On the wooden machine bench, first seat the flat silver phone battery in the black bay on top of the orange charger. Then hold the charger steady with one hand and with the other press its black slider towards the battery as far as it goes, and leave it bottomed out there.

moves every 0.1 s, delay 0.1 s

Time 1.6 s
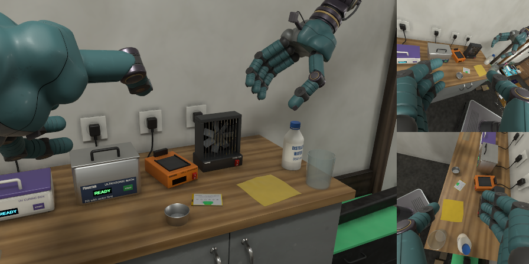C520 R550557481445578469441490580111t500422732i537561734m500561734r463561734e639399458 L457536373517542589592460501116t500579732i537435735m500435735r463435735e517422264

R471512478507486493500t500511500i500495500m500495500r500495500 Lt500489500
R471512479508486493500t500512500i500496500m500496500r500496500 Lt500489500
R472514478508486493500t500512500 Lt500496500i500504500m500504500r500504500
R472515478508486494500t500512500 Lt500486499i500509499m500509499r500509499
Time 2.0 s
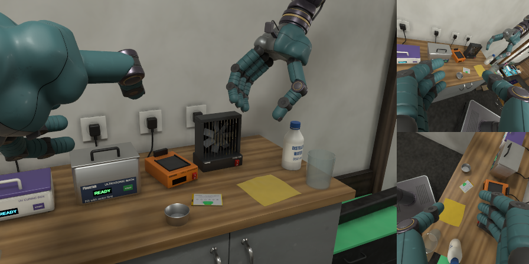C520 R537564472462586466423491563091t500435732i537555734m500555734r463555734e625401459 L457536373517542589592460502102t500568732i537437735m500437735r463437735e517422264

R473516479509487495500t500504500i500497500m500497500r500497500 Lt500499500i500501500m500501500r500501500
R473517480510487495500t500514498i500491499m500491499r500491499 Lt500499500i500497500m500497500r500497500
R474519479510487495500t500503500i500499500m500499500r500499500
R475521480510488495500t500510499i500497500m500497500r500497500
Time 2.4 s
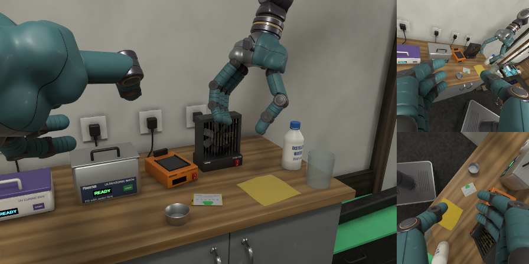C520 R527572465475592470412491547076t500445731i537549734m500549734r463549734e612404457 L457536373517542589592460501097t500564732i537439735m500439735r463439735e517422264

R477523481510489496500t500498501i500504501m500504501r500504501
R478524482511489496500
R480525483511489496500i500503500r500503500
R482527484510489497500m500502500
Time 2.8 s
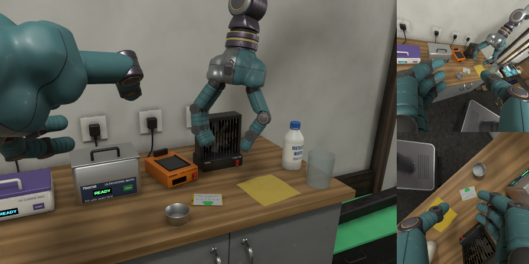C520 R515584456488597481404493527078t500445732i537552735m500552735r463552735e588410447 L457536372517542589592460501099t500565732i537438734m500438734r463438734e517422264

R485528487509490497500
R489527489509492497500t500499500
R491525492508493498500
R494523494507493498500
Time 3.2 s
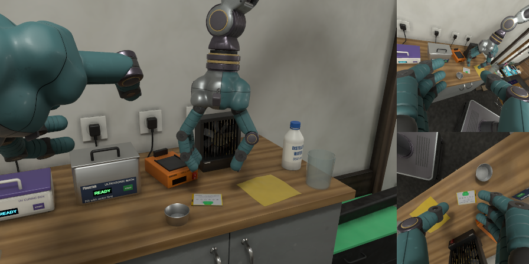C520 R509597452495600492401496512080t500445732i537553735m500553735r463553735e571417437 L457536372517542589592460501099t500565732i537438734m500438734r463438734e517422264

R497521496506495498500
R498519497505496499500
R499516498504496499500
R501513499
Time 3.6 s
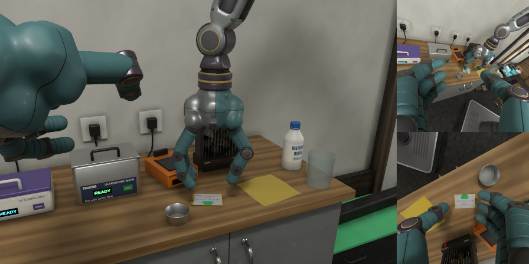C520 R507606451499600498400499505080t500445732i537553735m500553735r463553735e562423431 L457536372517542589592460501099t500565732i537438734m500438734r463438734e517422264

R501510499502499499500
R501507500
R501503500
R501500501
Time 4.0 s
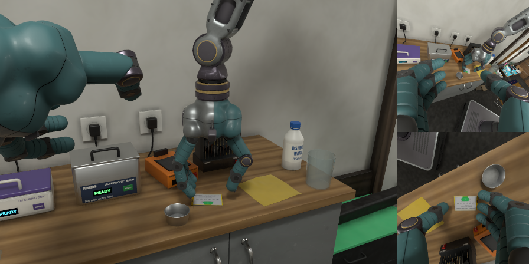C520 R507610450500600500400500504080t500445732i537553735m500553735r463553735e559425429 L457536372517542589592460501099t500565732i537438734m500438734r463438734e517422264

hold
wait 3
R502498500 L502498501
R503497501 L503497501
hold
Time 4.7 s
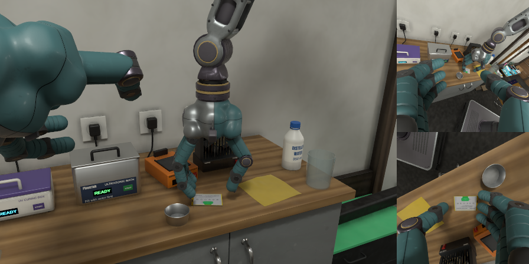C520 R507610450500600500400500504080t500445732i537553735m500553735r463553735e559425429 L457536372517542589592460501099t500565732i537438734m500438734r463438734e517422264

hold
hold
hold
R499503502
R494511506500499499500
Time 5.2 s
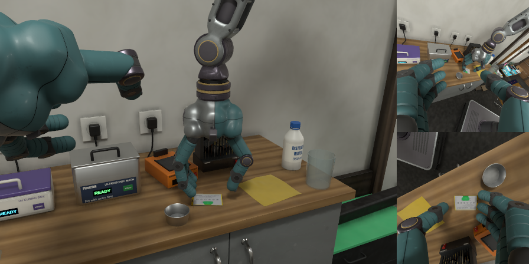C520 R507610451500600500400500504080t500445732i537553735m500553735r463553735e559426429 L457535372517542589592460501099t500565732i537438734m500438734r463438734e518421264

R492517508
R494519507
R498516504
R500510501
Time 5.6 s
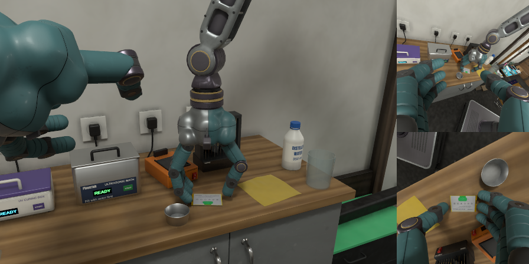C520 R504617453502600500400502503081t500445732i537553735m500553735r463553735e555432431 L457536372517542589592460501099t500565732i537438734m500438734r463438734e518421264

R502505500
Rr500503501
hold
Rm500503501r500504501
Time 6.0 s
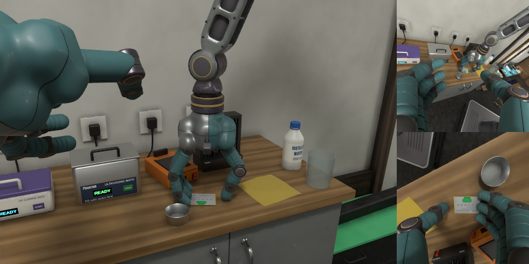C520 R504619454499600501400499503079t500444732i537553735m500552734r463551734e555434432 L457535372517542589592460501099t500565732i537438734m500438734r463438734e517422264

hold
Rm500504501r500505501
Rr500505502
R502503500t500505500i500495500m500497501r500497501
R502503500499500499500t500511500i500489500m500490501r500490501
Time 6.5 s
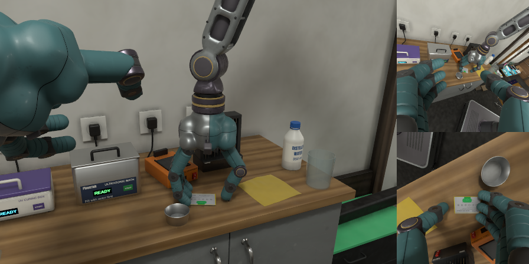C520 R504619454499600501400499503078t500445732i537552735m500551734r463551734e555433432 L457535372517542589592460501099t500565732i537438734m500438734r463438734e517422264

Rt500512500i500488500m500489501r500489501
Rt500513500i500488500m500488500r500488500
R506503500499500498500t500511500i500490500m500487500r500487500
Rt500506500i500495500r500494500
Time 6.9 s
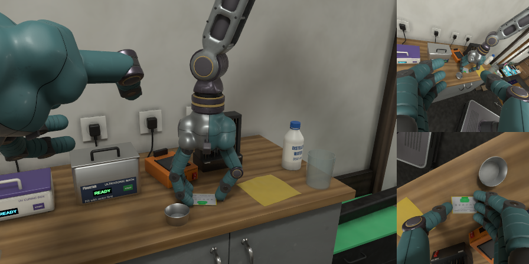C520 R503619454497600501400497502053t500460732i537538735m500541735r463541735e555433433 L457535372517542589592460501099t500565732i537438734m500438734r463438734e517422264

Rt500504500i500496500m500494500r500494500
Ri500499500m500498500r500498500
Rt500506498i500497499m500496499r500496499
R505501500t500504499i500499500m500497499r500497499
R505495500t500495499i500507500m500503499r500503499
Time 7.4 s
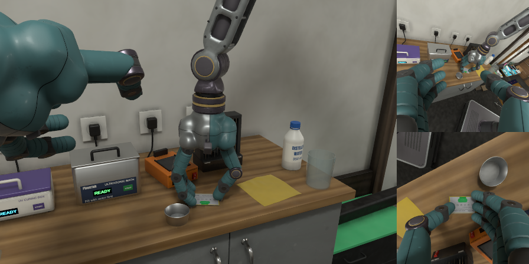C520 R503619454497600500400497502046t500464732i537534734m500539735r463538735e555433433 L457535372517542589592460501099t500565732i537438734m500438734r463438734e518422264

R503490500t500483500i500516500m500512500r500513500
R500488500500501497500t500479500i500518500m500515500r500516500
R499491500i500513500
R498493500500501498500t500492500
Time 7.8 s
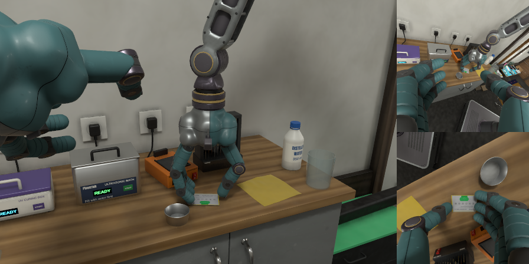C520 R504615453500600500400500503072t500449731i537549734m500550734r463550734e556431431 L457535372517542589592460501099t500565732i537438734m500438734r463438734e518421264

R499495501m500502500r500502500
R500496500
R500497500
R500497500
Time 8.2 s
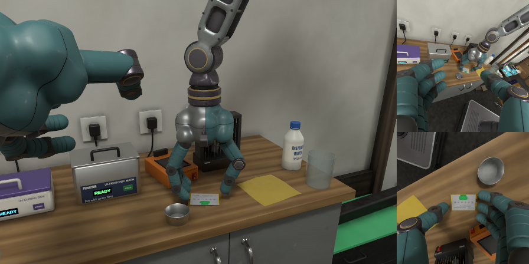C520 R503614454501600500400501504080t500445731i537553734m500553734r463553734e556431431 L457535372517542589592460501099t500565732i537438734m500438734r463438734e518421264

hold
hold
hold
R500504501500500502500
R499510501500500503500
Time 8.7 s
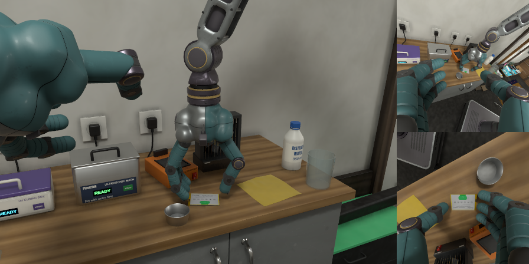C520 R503614454501600500400501504080t500444731i537553734m500553734r463553734e556431431 L457535372517542589592460501099t500565732i537438734m500438734r463438734e518421264

R500511501
R500507501
R500504500
R501504500
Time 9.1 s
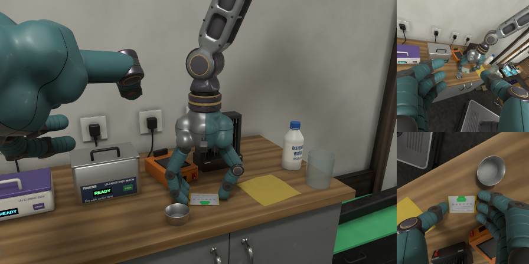C520 R502618454499600500400499504080t500444731i537553734m500553734r463553734e554434432 L457535372517542589592460501099t500565732i537438734m500438734r463438734e518421264

R502505500
R502505500
hold
Rt500499501
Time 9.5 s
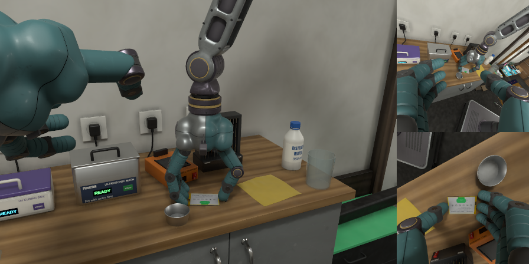C520 R502619454499600500400499504080t500444731i537553734m500553734r463553734e554435432 L457535372517542589592460501099t500565732i537438734m500438734r463438734e517421264

hold
Rm500501501r500501501
Rt500501501i500498501m500499501r500499501
R502505500t500507500i500493500m500493500r500493500
Rt500512500i500488500m500488500r500488500
Ri500488500m500488500r500488500
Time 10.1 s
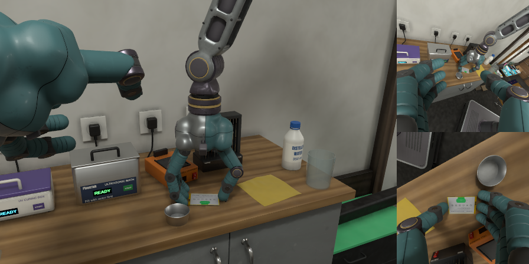C520 R502619454499600500400499504079t500444732i537552735m500552735r463552735e554435432 L457535372517542589592460501099t500565732i537438734m500438734r463438734e517422264

Rt500512500i500488500m500488500r500488500
Rt500512500i500495500m500489500r500490500
Rt500512500i500495500m500494500r500495500
Ri500496500m500494500r500499500
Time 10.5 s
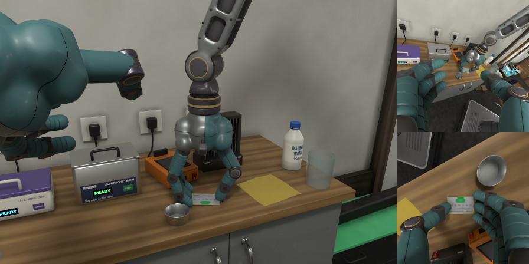C520 R502619454499600500400499504059t500454732i537538735m500541735r463540735e554435432 L457535372517542589592460501099t500565732i537438734m500438734r463438734e517422264

R503506500t500506499m500493499
R503505500t500506499 L502498502t500498500i500502500m500502500r500502500
R503498500t500501499 L508499507496501504500t500492500i500508500m500508500r500508500
R503488501t500501500 L515499513492501508500t500488500i500512500m500512500r500512500
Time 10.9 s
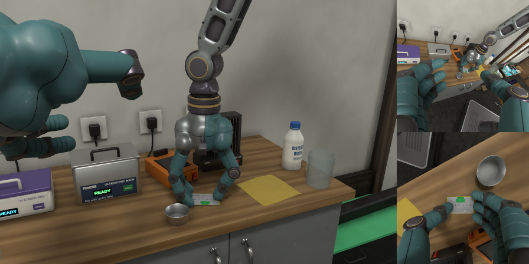C520 R502619454499600500400499504054t500458732i537534734m500541735r463540735e554434432 L457536373517543589592460501097t500564732i537438735m500438735r463438735e518420265

R502479502499503500500t500502499i500499500m500498499r500497499 L524499521487502513500t500488500i500512500m500512500r500512500
R500473503500508500500t500507499i500497500m500497499r500496499 L530501525483504517500t500488500i500512500m500512500r500512500
R498471505500513500500t500512497i500495499m500495498r500494498 L535505531481506521500t500488500i500512500m500512500r500512500
R496469508500516500500t500513497m500494498 L537509535481507524500t500488500i500512500m500512500r500512500
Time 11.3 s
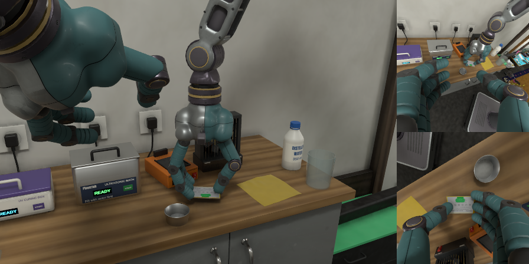C520 R502611455499600500401499512053t500458732i537532734m500539735r463539735e558427430 L467538382510562578598481503069t500550732i537453735m500453735r463453735e530405272

R491468513500517500500r500493498 L538512539483509525500t500488500i500512500m500512500r500512500
R489470517499518499500 L538515540485510525500t500496499i500502500m500502500r500502500
R486475522499519499500 L537520542487512525500t500499500i500501500m500501500r500501500
R482479526500519499500 L537523543488513525500t500496500i500503500m500503500r500503500
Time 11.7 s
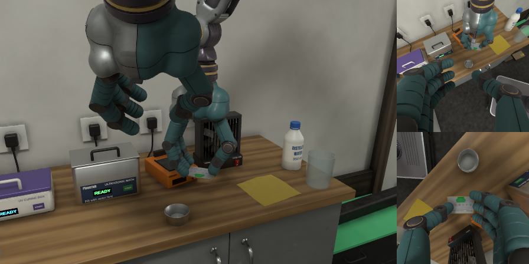C520 R498598461499600499408499539053t500459732i537529734m500541735r463541735e560423428 L483545398492578562598518489048t500539732i537463735m500463735r463463735e538397285

R480484529500519499500 L536526543490513525500t500487496i500508498m500508498r500508498
R479488530500519500500 L534528543493513525500t500499500i500501500m500501500r500501500
R480492531501518500500 L532531543495514524500t500498500i500501500m500501500r500501500
R479494531501518500500 L531533542496514523500t500490498i500506499m500506499r500506499
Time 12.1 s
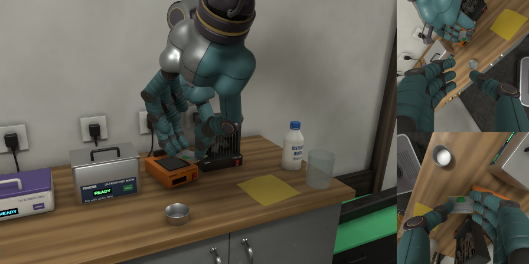C520 R489591474500600499423501564053t500459732i537529734m500541735r463541735e557429430 L496558417473579555580550467038t500534730i537467734m500467734r463467734e533401306

R480498529501516500500 L528533539498513522500t500501501i500500501m500500501r500500501
R482502527501513501500 L525532536500512521500i500499501m500499501r500499501
R486506521501508501500 L521528530502511518500i500497501m500497501r500497501
R490509515501505501500 L517524524503509516500
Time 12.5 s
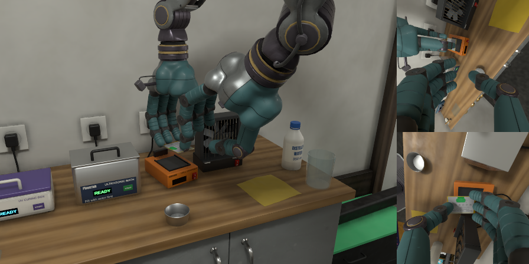C520 R481592487501600498440502580053t500459732i537529734m500541735r463541735e552440434 L507572434459569559551571452037t500533731i537468735m500468735r463468735e526416332

R494509507 L512518516504506512500e483539532
R498508502 L509513511503504508500
R500504499 L505507505502503504500
L502503501
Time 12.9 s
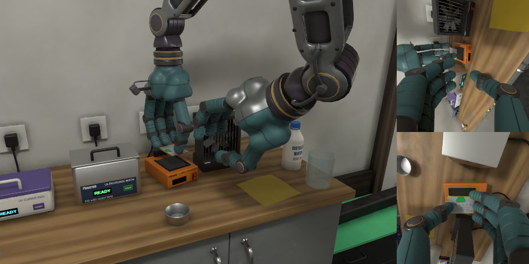C520 R478596490501600498442502582053t500459732i537529734m500541735r463541735e550444435 L511578441453559565534581452039t500535732i537468735m500468735r463468735e522428344

R501497499501500501500
hold
hold
hold
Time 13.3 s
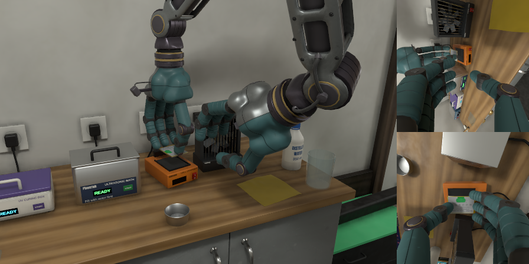C520 R478596490500600499442500582053t500459732i537529734m500541735r463541735e551443435 L511579441453559566534581452039t500535732i537468735m500468735r463468735e522429344

R500498498 L500498498
R499497497 L499498497
L499499497
hold
hold
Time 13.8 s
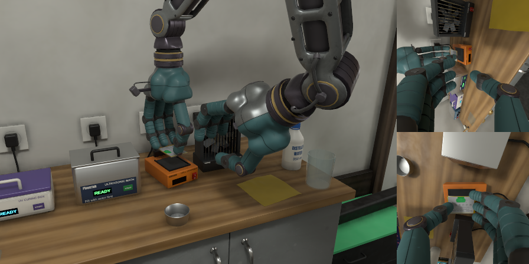C520 R478596490500600499442500582053t500459732i537529734m500541735r463541735e550443435 L511579441453559566534581452039t500535732i537468735m500468735r463468735e522429343

L501498499
R501499498
R500503498
R499509499
R499512500501500500500
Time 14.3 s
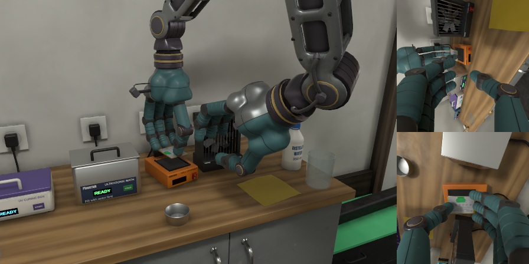C520 R478598490500600499442500582053t500459732i537529734m500541735r463541735e550444435 L511579441453559566534581452039t500535732i537468735m500468735r463468735e522428343

R499513499
R500511499
R501508499
R501505499
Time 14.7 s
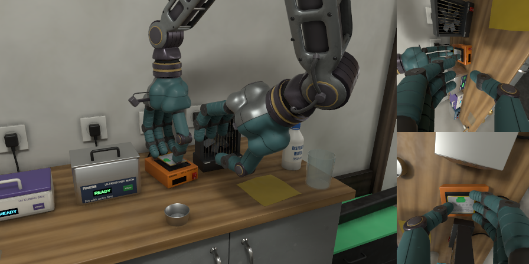C520 R477605490500600500442500582053t500459732i537529734m500541735r463541735e548449435 L511579441453559566534581452039t500535732i537468735m500468735r463468735e522428343

R501503498
hold
hold
Rt500510497i500501499m500493498r500493498
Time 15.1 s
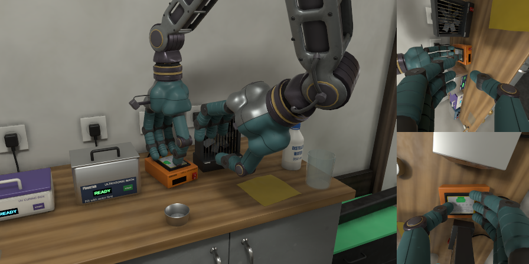C520 R477606490500600500442499582053t500459732i537529734m500541735r463541735e548450435 L511579441453559566534581452039t500535732i537468735m500468735r463468735e522428343

Rt500504498i500506500m500497499r500497499
Rt500497499i500513501m500502499r500502499
Rt500495500i500513502m500503500r500503500
R501499499t500494500i500509501m500504500r500504500
Ri500505501
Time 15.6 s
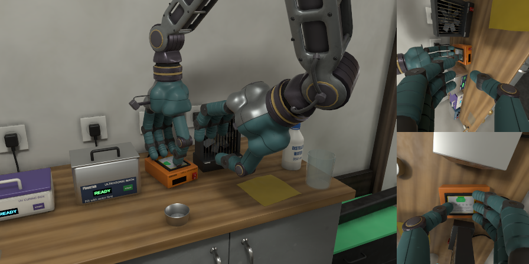C520 R477606490500600500442500582057t500456731i537540734m500542734r463542734e548450435 L511579441453559566534581452039t500535732i537468735m500468735r463468735e522428343

Rt500498500i500504500
Ri500504500m500503500
R500497499m500504500r500499500
R500495499i500501500
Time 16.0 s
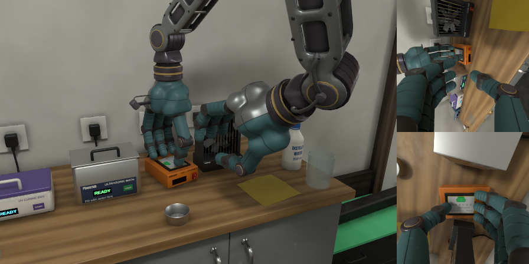C520 R477606490500600500442500582060t500453732i537545734m500542734r463545734e548450436 L511579441453559566534581452039t500535732i537468735m500468735r463468735e522428343

R500490500499500501500i500499500
R500485501498501502500m500503501
R499481504497503504500m500500501
R497479506495505506500m500499500
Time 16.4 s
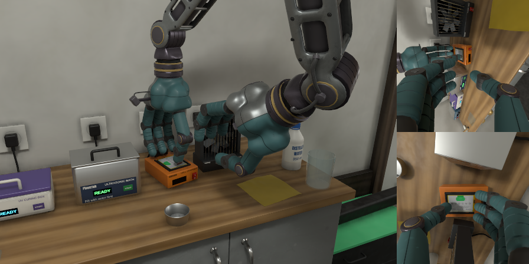C520 R477603491498600499443500582064t500453732i537545734m500546734r463544734e549447437 L511579441453559566534581452039t500535732i537468735m500468735r463468735e522428343

R496481508494505507500
R496486508493505508500
R497491505494505506500m500499500
R499494503
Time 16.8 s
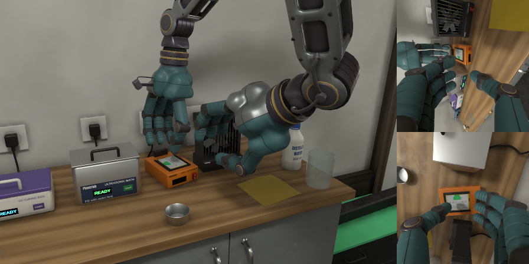C520 R475596494487599491450502586063t500453732i537544734m500545735r463544734e557443446 L511579441453559566534581452039t500535732i537468735m500468735r463468735e522428343

hold
R500498497500500501500 L500498498
R501498498
hold
